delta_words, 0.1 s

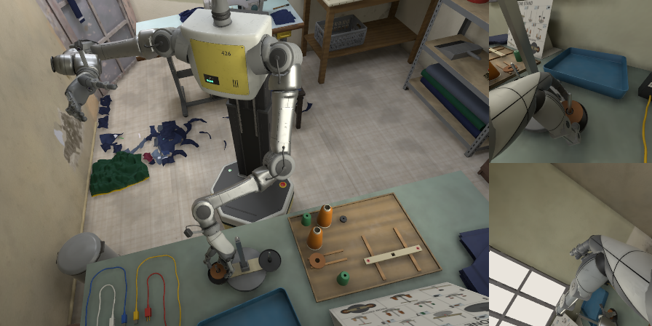R -470 498 654, 82 -8 -57, -57 5 -82, 104, tips 9 -10 133, 25 112 135, 7 113 135, -11 113 131. L -191 1047 333, -28 84 -47, -89 -4 46, 34, tips 14 -17 127, 17 -85 128, 7 -48 67, -11 -46 61. Base. Camera 1104, -7 79 61, 100 9 0

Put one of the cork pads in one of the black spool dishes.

R right 0 tipaway 0 L down 8 tipaway 0 close 15t500493500i500507500m500500500r500500500 B500500500
